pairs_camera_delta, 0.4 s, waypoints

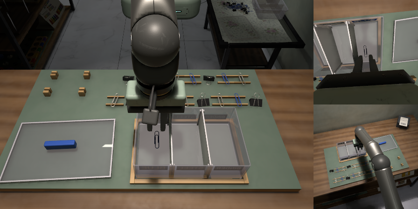R -1 46 528, 1 64 77, -100 0 1, 18. Camera 519, 0 -64 -77

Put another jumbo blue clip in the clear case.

position x=-12 y=-75 z=+26 rotation rx=+0.1 ry=+0.0 rz=+0.0 grip=+5
